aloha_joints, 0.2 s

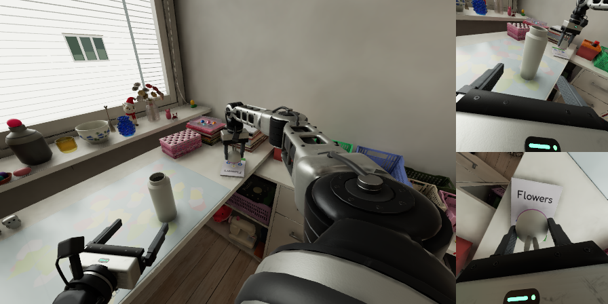R joints 79 63 -83 37 -90 84 -165, 448 -622 64, 0 0 -100, 66 75 0, 62. L joints 15 2 -47 107 -153 38 -12, 415 -162 107, 49 -85 -21, -86 -50 0, 110. Torso joints 326. Camera 92 -73 473, 50 -70 -51, -82 -58 0
[0.264, 0.043, -0.813, 1.871, -2.664, 0.670, -0.218, 1.00, 1.375, 1.104, -1.454, 0.653, -1.573, 1.465, -2.877, 0.56, 0.326]

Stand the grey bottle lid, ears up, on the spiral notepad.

[0.260, 0.056, -0.808, 1.894, -2.658, 0.680, -0.215, 1.00, 1.345, 1.086, -1.452, 0.620, -1.563, 1.434, -2.891, 0.47, 0.326]
